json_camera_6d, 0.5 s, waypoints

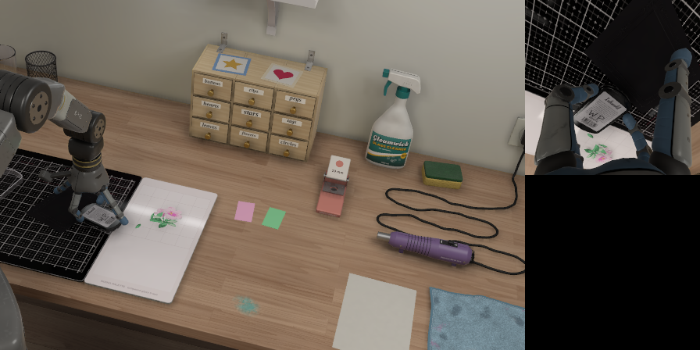R -380 74 1605, -10 77 63, 46 -53 71, 52, tips 0 -34 122, 91 0 113, 0 31 121, -91 0 113. Camera 1141, 10 -77 -63
{"arm": {"position": [-0.380, 0.074, 1.605], "rotation": [-0.881, -0.363, 0.303, 0.463, -0.529, 0.711], "gripper": 0.052, "thumb": [0.000, -0.034, 0.122], "index": [0.091, 0.000, 0.113], "middle": [0.000, 0.031, 0.121], "ring": [-0.091, 0.000, 0.113]}}

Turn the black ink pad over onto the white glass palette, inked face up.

{"arm": {"position": [-0.381, 0.082, 1.611], "rotation": [-0.881, -0.363, 0.303, 0.463, -0.529, 0.711], "gripper": 0.067, "thumb": [0.000, -0.040, 0.123], "index": [0.096, 0.000, 0.108], "middle": [0.000, 0.041, 0.123], "ring": [-0.096, 0.000, 0.108]}}
